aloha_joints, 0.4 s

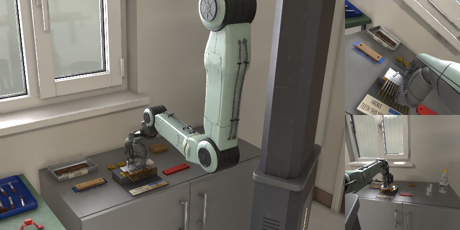R joints 29 -6 102 2 -63 -2, 483 -194 863, -6 4 -100, 89 -46 -7, 16, tips 22 32 129, 23 79 131, 8 54 76, -14 51 67. Torso joints 795. Base. Camera -319 1050 1653, 43 -83 -36, -88 -47 2
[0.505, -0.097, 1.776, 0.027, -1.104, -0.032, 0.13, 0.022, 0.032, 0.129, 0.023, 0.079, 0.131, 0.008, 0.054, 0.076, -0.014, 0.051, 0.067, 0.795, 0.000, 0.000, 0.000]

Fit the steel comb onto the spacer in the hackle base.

[0.505, -0.098, 1.753, 0.026, -1.078, -0.032, 0.15, 0.022, 0.031, 0.129, 0.023, 0.080, 0.131, 0.008, 0.053, 0.076, -0.014, 0.051, 0.067, 0.795, 0.000, 0.000, 0.000]
